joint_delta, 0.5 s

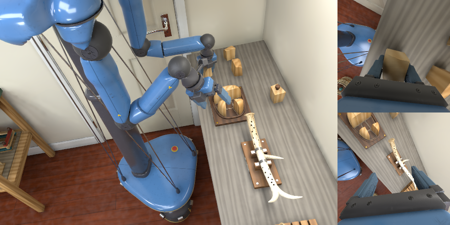R joints -11 -7 145 1 -110 108, 414 -150 333, 47 10 -88, 88 -15 46, 94. L joints 12 -12 102 -8 -93 -73, 331 300 59, -9 12 -99, 87 49 -2, 52. Torso joints 815. Base. Camera 480 -820 1130, -23 60 -77, 97 15 -17

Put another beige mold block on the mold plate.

R500500499500500500500 L453480689558488666494 B500500500
